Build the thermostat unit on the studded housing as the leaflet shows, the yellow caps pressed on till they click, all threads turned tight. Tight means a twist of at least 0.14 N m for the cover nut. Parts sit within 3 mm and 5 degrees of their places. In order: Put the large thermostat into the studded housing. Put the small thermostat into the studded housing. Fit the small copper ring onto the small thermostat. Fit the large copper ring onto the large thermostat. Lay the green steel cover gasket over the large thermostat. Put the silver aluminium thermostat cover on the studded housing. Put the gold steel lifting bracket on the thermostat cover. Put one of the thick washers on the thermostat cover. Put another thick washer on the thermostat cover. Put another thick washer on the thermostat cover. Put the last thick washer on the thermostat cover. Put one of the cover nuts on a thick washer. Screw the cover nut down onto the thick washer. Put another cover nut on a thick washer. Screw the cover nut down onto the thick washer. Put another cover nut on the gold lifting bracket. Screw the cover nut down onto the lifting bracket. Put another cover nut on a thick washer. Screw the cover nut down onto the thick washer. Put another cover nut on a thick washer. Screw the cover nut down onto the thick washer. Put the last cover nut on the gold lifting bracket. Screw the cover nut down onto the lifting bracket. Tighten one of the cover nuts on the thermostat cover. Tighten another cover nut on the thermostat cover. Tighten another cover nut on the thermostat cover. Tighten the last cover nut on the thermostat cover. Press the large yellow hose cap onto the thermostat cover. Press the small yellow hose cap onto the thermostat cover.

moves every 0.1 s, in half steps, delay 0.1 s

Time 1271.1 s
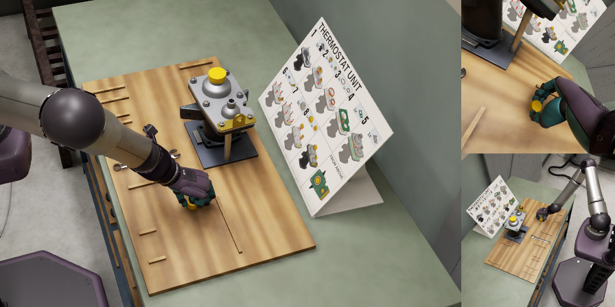C549 R494813488500600500598500518021t515528624i524563625m506563626r490543556l478542551e445687435

R521374539524500509500
R527360547532500513500
R530350553533500512500
R531346557526500511500
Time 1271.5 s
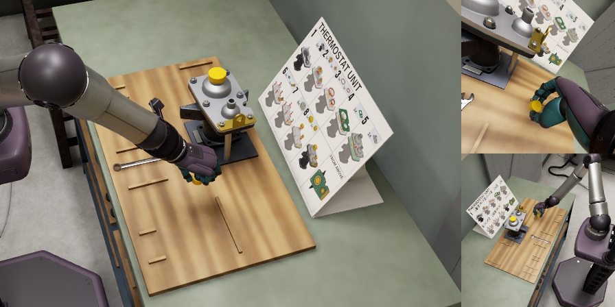C549 R496796493496599510598502518021t515528624i524563625m506563626r490543556l478542551e438672441

R529358560510500504500
R527372559496500499500e432402677
R524388559484500493500
R526412560480500492500
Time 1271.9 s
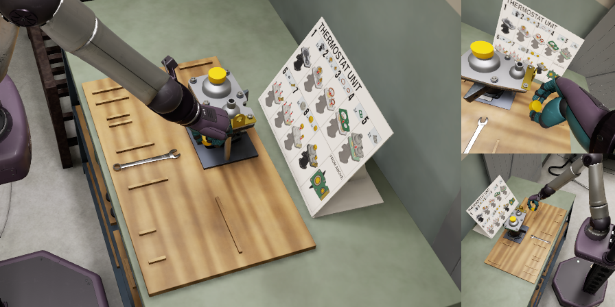C549 R502770504493598518598504518021t515528624i524563625m506563626r490543556l478542551e425649473

R529434566479500491500e457476639
R532450574479500491500e470494625
R538466580480500492500e482508618
R541484588483500492500
